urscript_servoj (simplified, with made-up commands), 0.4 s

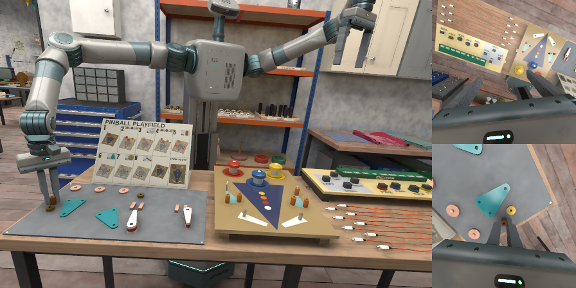R joints 60 92 -103 84 -83 48 -30, 329 -745 22, 0 0 -100, 33 -94 0, 15. L joints 120 35 -98 83 -66 103 -131, 631 229 533, 0 0 -100, 0 -100 0, 128. Torso joints 833. Base. Camera 1130 -598 452, -82 48 -30, 48 87 7
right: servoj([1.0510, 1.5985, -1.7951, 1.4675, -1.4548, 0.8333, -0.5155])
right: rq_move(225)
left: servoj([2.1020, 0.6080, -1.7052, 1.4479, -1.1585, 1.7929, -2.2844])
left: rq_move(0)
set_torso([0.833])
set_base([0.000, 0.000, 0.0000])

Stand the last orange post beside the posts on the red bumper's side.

right: servoj([1.0726, 1.6331, -1.7612, 1.5062, -1.4761, 0.8873, -0.5017])
right: rq_move(255)
left: servoj([2.1023, 0.6087, -1.7050, 1.4491, -1.1583, 1.7929, -2.2840])
